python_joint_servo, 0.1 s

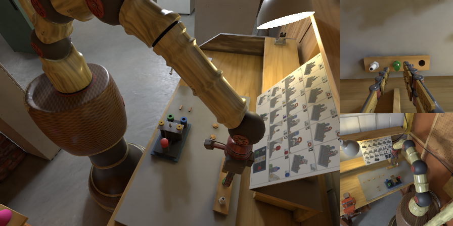R joints 52 47 25 60 0 48 -12, 478 -574 877, 0 0 -100, 64 77 0, 35. Torso joints 291. Base. Camera 244 -775 1522, 17 65 -74, 94 -34 -8
arm.servo_j([0.908, 0.815, 0.441, 1.050, -0.002, 0.834, -0.216])
arm.gripper.move(0.035)
torso.move(0.291)
base.move(0.000, 0.000, 0.000)

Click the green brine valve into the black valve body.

arm.servo_j([0.908, 0.845, 0.448, 1.037, -0.002, 0.809, -0.215])
